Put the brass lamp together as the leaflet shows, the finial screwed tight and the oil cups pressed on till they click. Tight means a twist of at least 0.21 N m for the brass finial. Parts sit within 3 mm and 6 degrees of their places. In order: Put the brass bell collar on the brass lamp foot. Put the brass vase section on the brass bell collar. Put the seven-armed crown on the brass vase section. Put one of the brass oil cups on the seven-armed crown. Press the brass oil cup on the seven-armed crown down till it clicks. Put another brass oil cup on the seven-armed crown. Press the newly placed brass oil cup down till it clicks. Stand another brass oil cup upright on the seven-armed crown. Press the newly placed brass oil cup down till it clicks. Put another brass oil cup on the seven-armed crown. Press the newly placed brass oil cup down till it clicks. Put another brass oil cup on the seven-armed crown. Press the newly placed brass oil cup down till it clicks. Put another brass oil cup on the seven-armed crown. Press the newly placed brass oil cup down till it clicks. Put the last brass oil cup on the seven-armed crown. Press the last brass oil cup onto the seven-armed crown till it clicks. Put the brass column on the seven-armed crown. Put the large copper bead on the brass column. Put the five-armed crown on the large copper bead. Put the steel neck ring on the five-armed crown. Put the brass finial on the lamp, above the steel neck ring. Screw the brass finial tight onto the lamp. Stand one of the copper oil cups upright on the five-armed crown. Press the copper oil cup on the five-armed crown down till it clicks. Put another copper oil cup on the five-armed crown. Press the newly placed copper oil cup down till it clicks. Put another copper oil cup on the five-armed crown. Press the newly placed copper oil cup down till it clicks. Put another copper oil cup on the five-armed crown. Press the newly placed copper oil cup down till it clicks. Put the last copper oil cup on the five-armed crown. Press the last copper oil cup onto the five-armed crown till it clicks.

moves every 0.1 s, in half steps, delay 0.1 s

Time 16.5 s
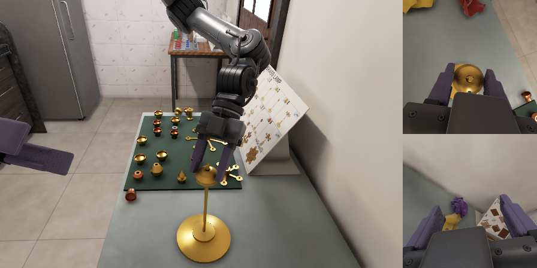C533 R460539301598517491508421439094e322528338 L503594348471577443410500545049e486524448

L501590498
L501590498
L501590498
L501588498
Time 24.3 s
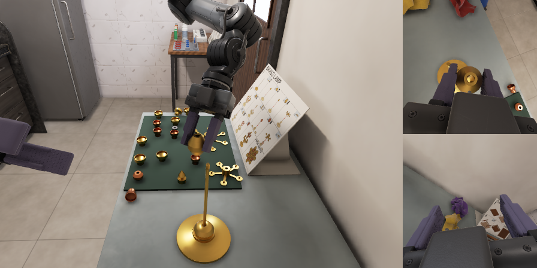C533 R460539301598517491508421439094e322528338 L499574354472577443410500544041e490518459

L521476470
L510490483
L503496493
hold
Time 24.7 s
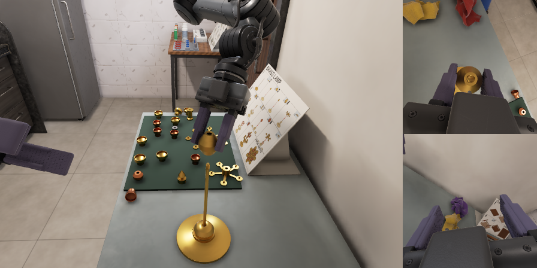C533 R460539301598517491508421439094e322528338 L503570348471577443410500544041e492517454

hold
hold
L502518501
L502536501
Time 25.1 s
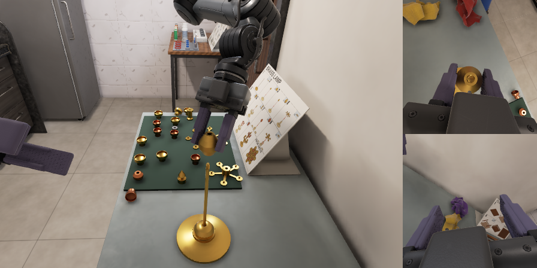C533 R460539301598517491508421439094e322528338 L503571348472577443410500545041e492518454

L500536500
L502526501
L502518501
L500514500
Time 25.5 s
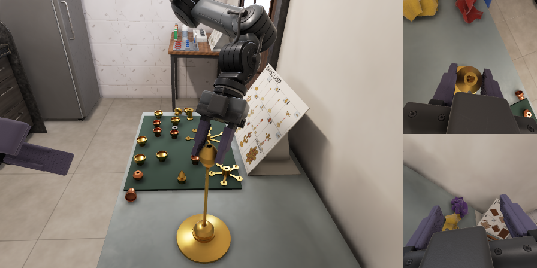C533 R460539301598517491508421439094e322528338 L503578348471577443410500544041e490519453

hold
L500500500
hold
hold
L500522500
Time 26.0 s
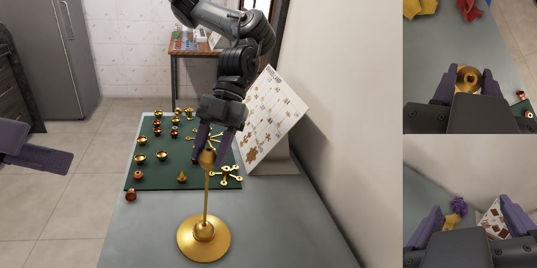C533 R460539301598517491508421439094e322528338 L503579348472577443410500544041e490519453

L500548500
L500568500
L502580501
L500584500
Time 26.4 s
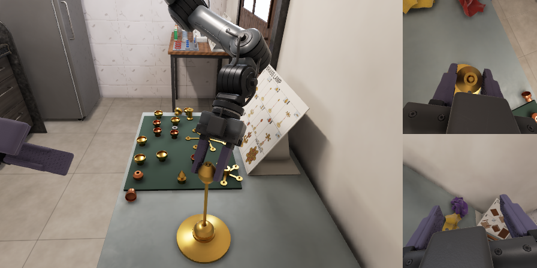C533 R460539301598517491508421439094e322528338 L503594348471577443411500545041e488523449

L502584501
L502582501
L500582500
L500578500
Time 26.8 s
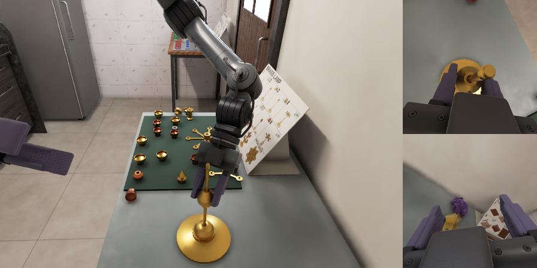C533 R460539301598517491508421439094e322528338 L503613348471577442410500545041e485526441

L502570501
L503552499
L502536501
L502524501
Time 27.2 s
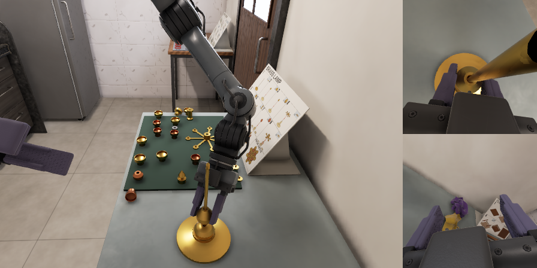C533 R460539301598517491508421439094e322528338 L503627348471577442410500544041e484527431

L500518500500500500511
hold
hold
hold
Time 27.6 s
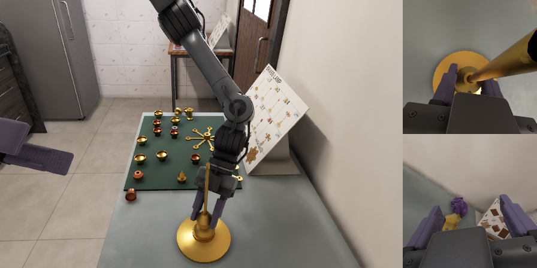C533 R460539301598517491508421439094e322528338 L503628348471576442410500545040e484526429

hold
hold
L500502500
hold
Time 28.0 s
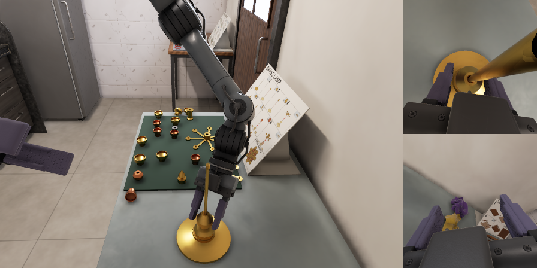C533 R460539301598517491508421439094e322528338 L503628348471577442410500544052e484526429

hold
hold
L508492520
L518484537500500500494
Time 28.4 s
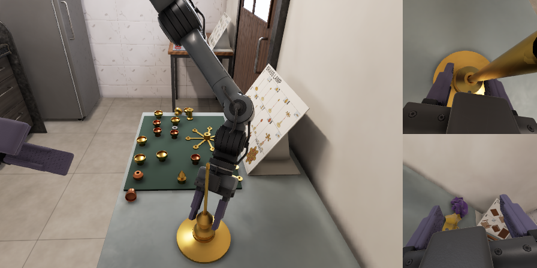C533 R460539301598517491508421439094e322528338 L504628349471577442410500544052e484526430

L517484548500498500500
L513488548500496500500
L508494568500492500500
L506496589500488500500
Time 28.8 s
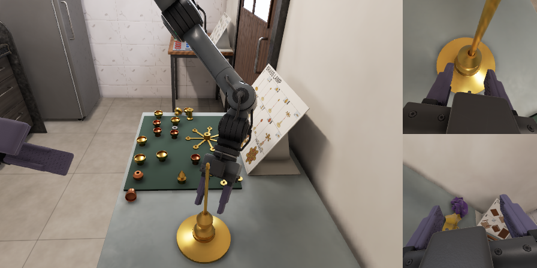C533 R460538301598517491508421439094e322528338 L507625361474577442409500541045e484526444

L505498602499488502500
L505500602499488502500
L502500603498488499500
L499502604498488499500
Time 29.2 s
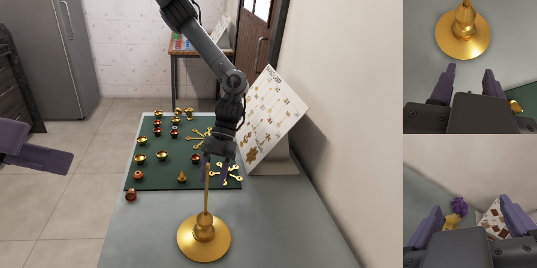C533 R460539301598517491508421439094e322528338 L508625384479577439405500532046e479524465

L499502604500488500500
L500502602500488500500
L497504603500488500500
L497504605500486500500
